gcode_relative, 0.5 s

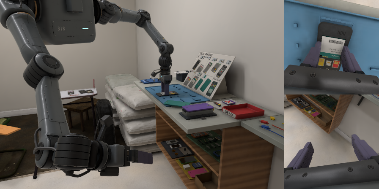R 592 -242 59, 14 84 -52, 92 8 37, 94. L 264 545 24, 0 0 -100, -76 65 0, 51. Base. Camera 918 -653 412, -55 78 -28, 82 57 -3

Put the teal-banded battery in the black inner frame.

T2 G91 G1 X0.4 Y0.2 Z1.1 A0.0 B0.0 C0.0 S65.9
